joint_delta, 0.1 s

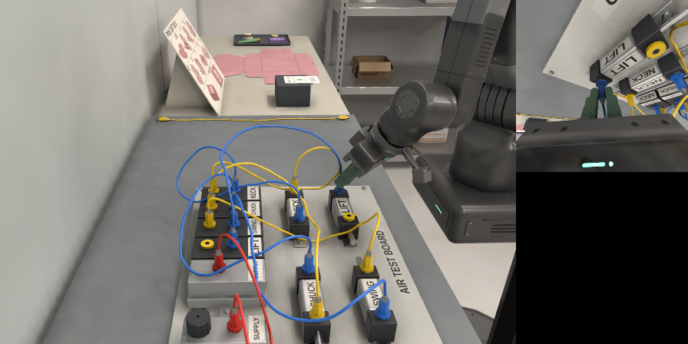R joints -40 32 134 -76 36 156, 382 85 78, 42 -40 -82, 69 72 0, 12. Torso joints 454. Base. Camera 571 898 524, -2 -88 -47, -100 2 0

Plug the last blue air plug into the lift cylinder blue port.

R514525504450489546488 B500500500
